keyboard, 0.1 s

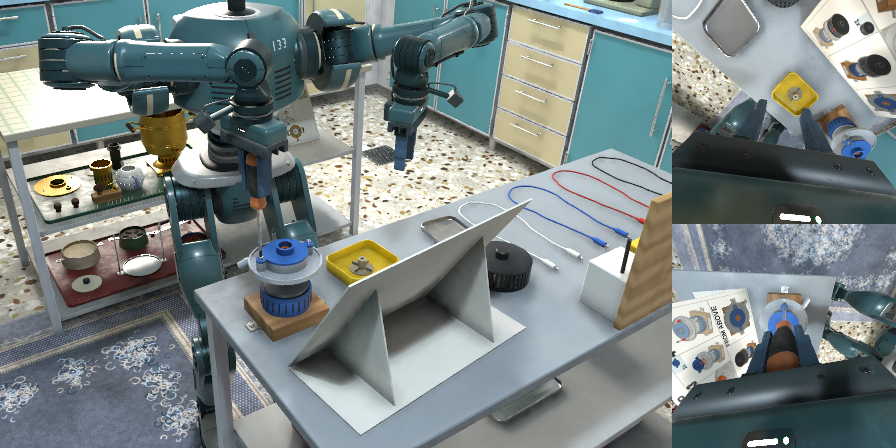R -122 525 994, 0 100 0, -75 0 66, 29. L 148 570 1206, -1 100 0, -38 -1 -93, 47. Base. Camera 822, 1 51 86, 100 -2 0

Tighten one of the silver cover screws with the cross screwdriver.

R> w1 e12 x29
